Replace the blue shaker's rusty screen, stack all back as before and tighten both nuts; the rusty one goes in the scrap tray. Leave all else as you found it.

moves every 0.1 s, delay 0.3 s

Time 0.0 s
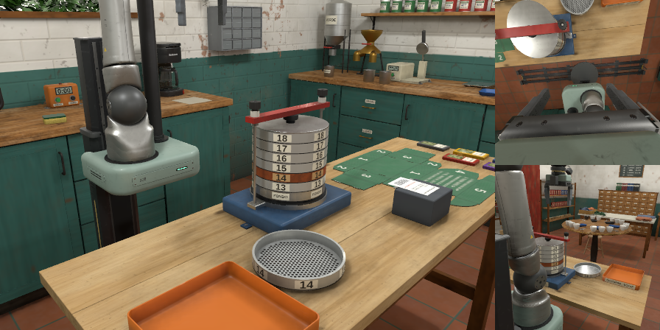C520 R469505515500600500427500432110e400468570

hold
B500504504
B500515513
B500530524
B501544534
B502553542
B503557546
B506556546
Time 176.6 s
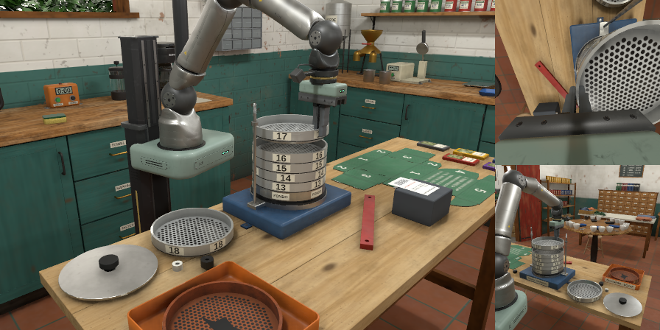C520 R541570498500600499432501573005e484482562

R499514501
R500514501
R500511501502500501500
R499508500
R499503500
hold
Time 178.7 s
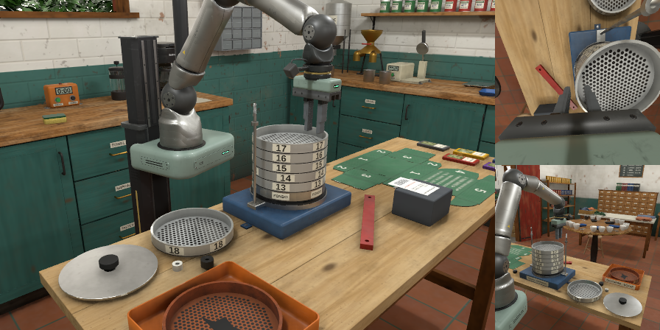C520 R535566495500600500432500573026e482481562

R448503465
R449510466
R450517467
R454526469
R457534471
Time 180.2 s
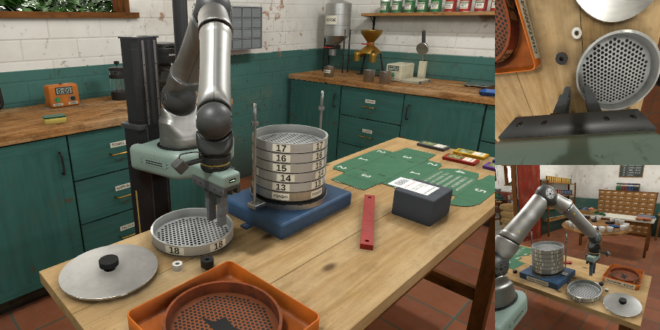C520 R478612458500600501432499573026e473496529

R500500500
hold
R500501500
R500505500
R501510500
R501518499
R500523499
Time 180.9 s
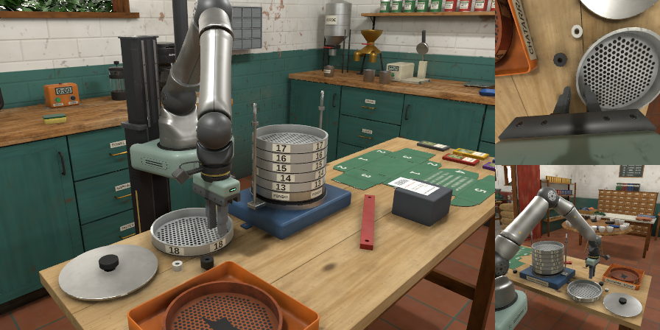C520 R478615458500600500432500573026e474498527

R500520500
R500513500
R500506501
R500502500500500500474
hold
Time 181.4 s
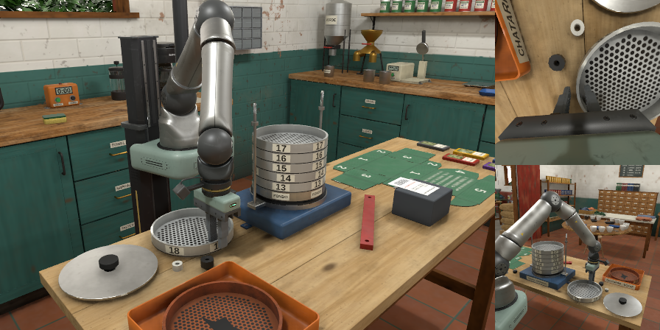C520 R479624457500600500432500573026e475503522

hold
hold
R500499500
R500493500
R500485500
R499472500
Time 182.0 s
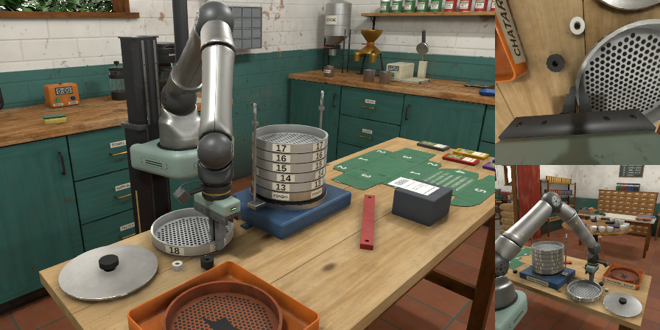C520 R479626458500600500432500573005e475504522

R500458500
R500444500
R500436500
R500433500
R500432500
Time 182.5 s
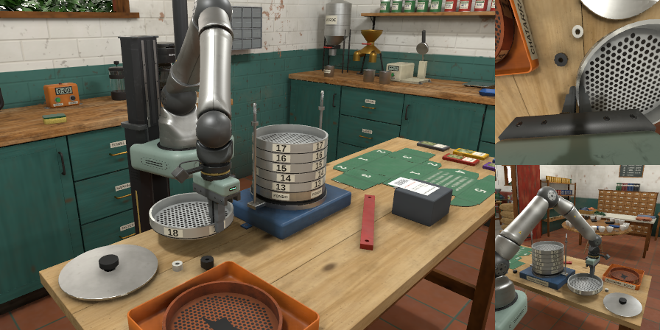C520 R479611457500600500432500573005e474498527

R500432500
R501432501
R504433503
R509434506
R519438512
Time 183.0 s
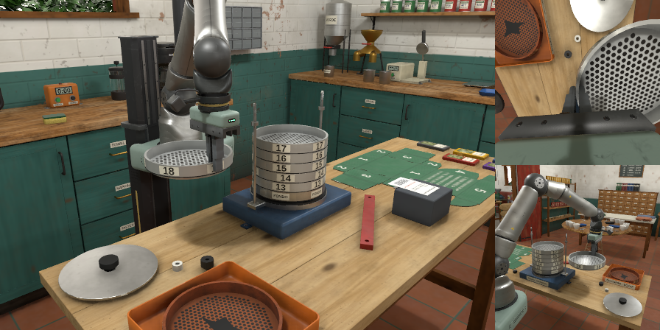C520 R479574458500600500432500573005e468485541

R529444519
R539455526
R547466531
R553479534
R555490536
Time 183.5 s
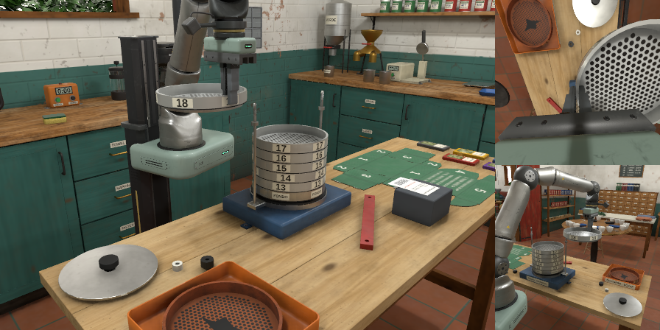C520 R489541464500600500432500574005e465479551

R556500537
R555506537
R553512535
R550516533
R541517528
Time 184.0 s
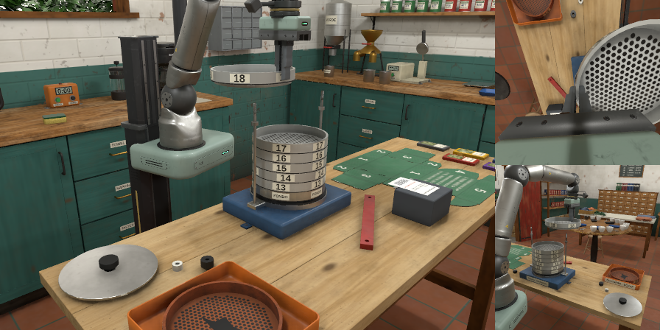C520 R519534484500600500432501574005e470477560

R529518521
R514525510
R505533503
R500539501
R499539501
